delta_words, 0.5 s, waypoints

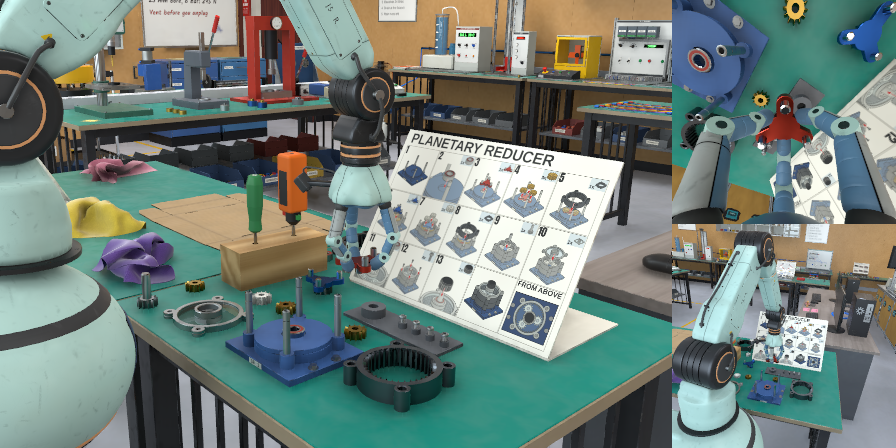R 37 345 1018, 0 100 -1, 72 0 69, 30, tips 0 -22 146, 20 11 146, -21 12 146. Base. Camera 452, 0 27 96, 100 0 0

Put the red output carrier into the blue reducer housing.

R left 40 up 20 near 50 cw 39 close 14t500519491i475486485m525487486 B500500500
